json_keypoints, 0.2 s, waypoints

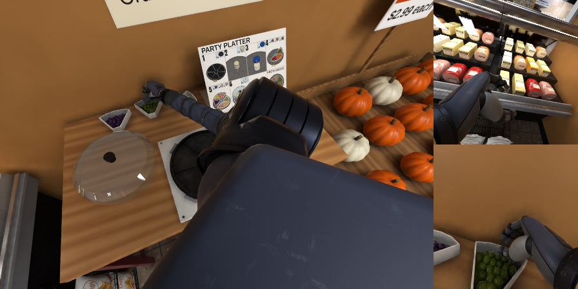R 640 -546 902, 64 4 -77, 61 -64 47, 10, tips 15 33 124, 24 60 126, 7 57 125, -10 40 66, -22 39 59. L 494 376 1046, 70 -33 -64, -42 -91 0, 52, tips 15 -13 124, 24 -80 125, 6 -80 125, -10 -40 66, -22 -39 60. Base. Head -68 58. Camera 70 -56 1531, 20 -49 -85, -92 -38 0
{"right": {"points": [563.2, -551.2, 994.4, 630.6, -536.4, 895.0, 649.0, -556.0, 909.2], "thumb": [14.7, 33.1, 124.2], "index": [24.2, 60.4, 125.6], "middle": [6.6, 56.6, 124.6], "ring": [-10.1, 40.1, 65.9], "little": [-21.7, 38.9, 59.4]}, "left": {"points": [409.8, 415.6, 1122.8, 478.4, 343.6, 1046.6, 508.7, 408.7, 1046.3], "thumb": [15.0, -13.5, 124.5], "index": [23.8, -80.1, 125.4], "middle": [6.4, -80.4, 125.4], "ring": [-9.7, -40.1, 65.7], "little": [-21.7, -38.9, 60.0]}, "base": [0.0, 0.0, 0.000], "head": [-1.178, 1.018]}

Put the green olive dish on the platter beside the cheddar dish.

{"right": {"points": [574.0, -561.2, 981.3, 635.8, -539.7, 879.1, 658.9, -563.6, 894.6], "thumb": [14.7, 33.0, 124.2], "middle": [5.4, 69.2, 126.7], "ring": [-10.2, 40.1, 65.8], "little": [-21.5, 38.8, 59.3]}, "left": {"points": [409.0, 416.8, 1122.1, 477.7, 344.6, 1046.0, 508.1, 409.9, 1045.7], "thumb": [15.1, -12.9, 124.4], "index": [23.8, -80.7, 125.4], "middle": [7.0, -80.6, 125.4], "ring": [-9.9, -39.9, 66.3], "little": [-21.6, -38.9, 60.1]}, "base": [0.1, 0.0, 0.000], "head": [-1.177, 1.018]}
